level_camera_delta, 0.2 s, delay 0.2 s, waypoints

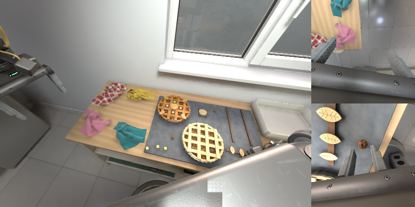R 486 673 144, 0 100 0, 24 0 -97, 32. L -336 263 230, 0 100 1, -49 0 -87, 110. Base. Head -16 50. Camera 732, 0 77 64, 100 0 0

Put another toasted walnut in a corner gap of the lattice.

R500532500500501500500 L500500500500501501500 B501500500 E497496
